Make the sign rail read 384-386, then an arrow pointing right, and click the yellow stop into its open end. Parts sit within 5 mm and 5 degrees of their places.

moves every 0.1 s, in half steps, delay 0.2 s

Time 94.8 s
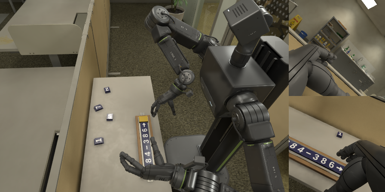C547 R531674386503593463401500490081t512489603i518588605m504590606r490590602l476588586e520596460 L503623315445497584584505555080t513510603i518411604m503411605r489410602l476412586e610665284

done
